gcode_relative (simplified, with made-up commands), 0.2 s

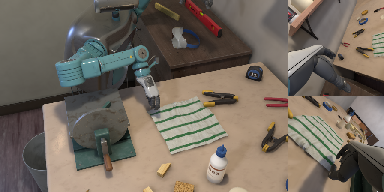R 476 -346 41, 2 -3 -100, 71 -71 3, 13, tips 18 27 106, 17 67 108, 6 43 74. L 534 -5 353, 0 0 -100, -100 0 0, 96, tips 15 12 123, 21 -106 124, 4 -106 125. Camera 784 -1177 902, -28 68 -67, 93 38 -1

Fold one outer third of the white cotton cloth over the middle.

T1 G91 G1 X-0.6 Y3.8 Z-14.1 A0.0 B0.0 C0.0 S12.4
T2 G91 G1 X0.0 Y0.1 Z0.0
